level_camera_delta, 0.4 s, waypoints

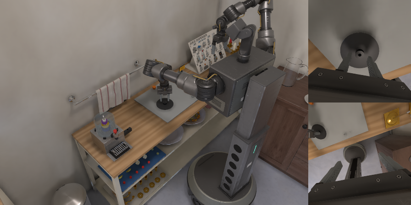R 422 919 1576, 0 100 0, 79 0 61, 110. L 34 1290 1486, 0 100 0, 100 0 4, 46. Base. Camera 2094, -2 66 75, 100 4 0

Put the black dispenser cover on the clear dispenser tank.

R500500500 L500528500500500500500 B500500500
